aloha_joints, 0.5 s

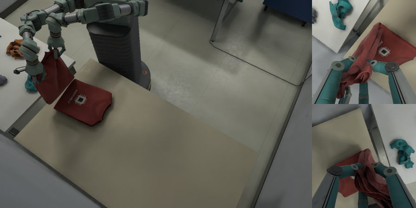R joints 104 29 -88 61 124 -123 -124, 660 -290 350, 20 -18 -96, -94 -30 -14, 6, tips 0 -12 144, 9 8 145, -10 2 143. L joints 125 -18 -107 72 135 -74 64, 471 -241 350, 30 -21 -93, -68 64 -36, 6, tips 0 11 144, 13 -4 146, -7 -5 144. Torso joints 383. Base. Camera 1272 480 1506, -44 -5 -90, -15 99 2
[2.178, -0.310, -1.862, 1.259, 2.348, -1.298, 1.113, 0.04, 0.000, 0.011, 0.144, 0.013, -0.004, 0.146, -0.007, -0.005, 0.144, 1.821, 0.506, -1.535, 1.068, 2.158, -2.146, -2.159, 0.04, 0.000, -0.012, 0.144, 0.009, 0.008, 0.145, -0.010, 0.002, 0.143, 0.383, 0.000, 0.000, 0.000]

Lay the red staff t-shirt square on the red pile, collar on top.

[2.143, -0.313, -1.878, 1.293, 2.286, -1.231, 1.138, 0.00, 0.000, 0.000, 0.138, -0.006, 0.004, 0.134, 0.006, 0.004, 0.135, 1.784, 0.522, -1.538, 1.100, 2.119, -2.124, -2.159, 0.00, 0.000, -0.001, 0.139, -0.007, -0.004, 0.134, 0.006, -0.004, 0.134, 0.383, 0.000, 0.000, 0.000]
